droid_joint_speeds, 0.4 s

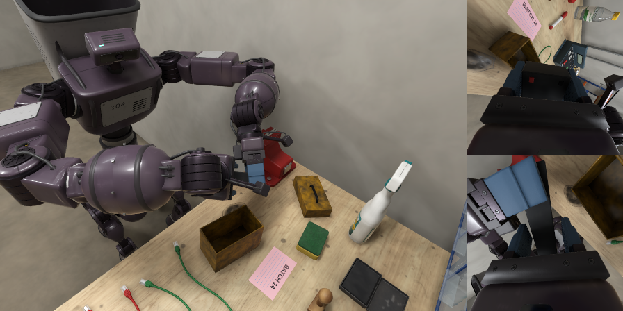R joints 111 48 -66 66 -49 80 9, 769 -35 229, -20 67 -71, 48 -57 -67, 54. L joints 110 53 -70 92 -110 53 116, 808 23 211, 61 -43 -66, 43 -52 74, 66. Torso joints 149. Camera 1049 -363 683, -48 58 -66, 73 68 7

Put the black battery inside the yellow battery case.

[0.00, 0.00, 0.00, 0.00, -0.01, 0.00, 0.00, 1.00, 0.00, 0.00, 0.00, 0.00, 0.00, 0.00, 0.00, 0.41, 0.000]
